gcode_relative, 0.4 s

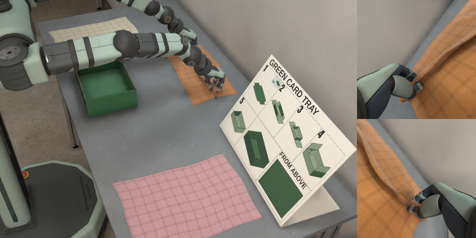R 718 -114 19, 3 0 -100, 100 8 3, 0, tips 12 29 105, 18 39 105, 3 39 106, -11 38 102. L 711 144 16, 0 -1 -100, -100 -3 0, 0, tips 15 -39 100, 18 -50 105, 4 -49 105, -10 -45 102. Base. Camera 187 -1219 982, 25 69 -68, 95 -32 2

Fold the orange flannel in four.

T1 G91 G1 X-3.7 Y-0.5 Z28.9 A-0.1 B0.6 C-0.7 S0.0
T2 G91 G1 X-4.3 Y0.0 Z29.2 A0.0 B0.0 C-0.5 S0.0
T2 M100 (thumb) 0.7 -1.1 0.0
T2 M100 (middle) -0.3 1.0 0.1
T2 M100 (ring) 0.0 1.0 0.4
